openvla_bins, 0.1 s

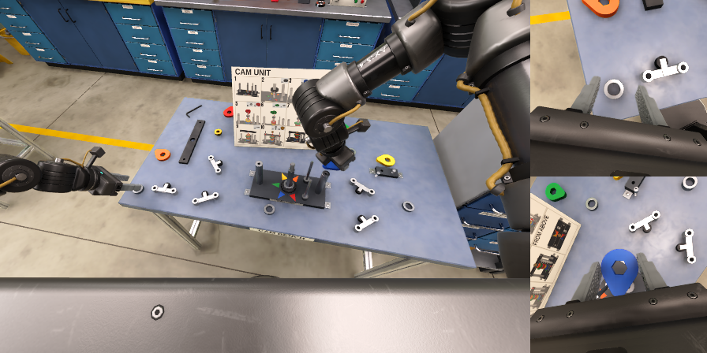R 220 -51 627, 42 23 88, 55 70 -45, 55. L -471 22 718, 29 10 95, 82 48 -30, 56. Base. Head 0 57. Camera 1524, 0 -54 -84

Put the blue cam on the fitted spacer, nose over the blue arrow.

113 127 125 128 120 115 100 128 128 128 128 128 128 129 128 128 128 128 128
